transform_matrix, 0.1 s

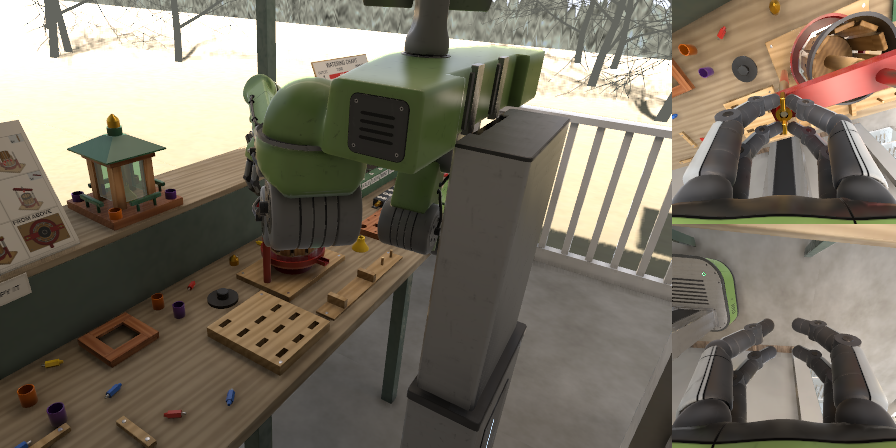R 113 -583 114, 0 -1 -100, 10 -99 1, 19, tips 19 -18 146, 18 17 146, -18 18 147, -18 -17 147. L 526 -224 297, 0 1 -100, -37 -93 0, 4, tips 19 8 146, 18 -11 147, -18 -8 147, -18 12 147. Base. Camera -246 657 785, 47 -76 -44, -84 -55 5
right matrix: 0.995 0.100 -0.001 0.113 0.100 -0.995 -0.008 -0.583 -0.002 0.008 -1.000 0.114; gripper: 0.019; thumb: 0.019 -0.018 0.146; index: 0.018 0.017 0.146; middle: -0.018 0.018 0.147; ring: -0.018 -0.017 0.147
left matrix: 0.927 -0.374 -0.002 0.526 -0.374 -0.927 0.005 -0.224 -0.004 -0.004 -1.000 0.297; gripper: 0.004; thumb: 0.019 0.008 0.146; index: 0.018 -0.011 0.147; middle: -0.018 -0.008 0.147; ring: -0.018 0.012 0.147
base: 0.000 0.000 0.000

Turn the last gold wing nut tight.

right matrix: 0.995 0.101 -0.002 0.113 0.101 -0.995 -0.008 -0.583 -0.003 0.008 -1.000 0.113; middle: -0.018 0.019 0.147
left matrix: 0.945 -0.328 -0.003 0.527 -0.328 -0.945 0.005 -0.225 -0.005 -0.004 -1.000 0.306; gripper: 0.006; thumb: 0.019 0.008 0.145; index: 0.018 -0.013 0.146; middle: -0.018 -0.007 0.145; ring: -0.018 0.015 0.146
